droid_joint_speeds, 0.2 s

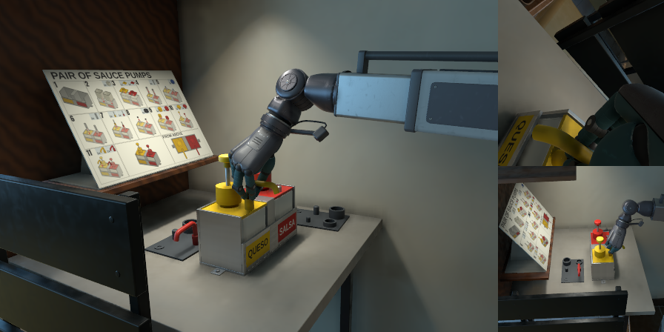R joints 14 94 106 27 -73 -94, 701 -94 158, 28 -28 -92, 37 91 -16, 2, tips 16 36 122, 22 49 119, 6 56 123, -8 28 65, -17 31 57. Torso joints 705. Base. Camera 385 603 388, 40 -89 -22, -91 -41 -3

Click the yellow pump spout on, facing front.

[0.00, -0.01, -0.002, 0.01, 0.04, 0.01, 1.00, 0.001, -0.065, 0.021, 0.000, 0.000, 0.000, 0.008, 0.050, 0.022, 0.001, 0.004, 0.005, -0.009, 0.002, -0.007, 0.000, 0.000, 0.000, 0.00]
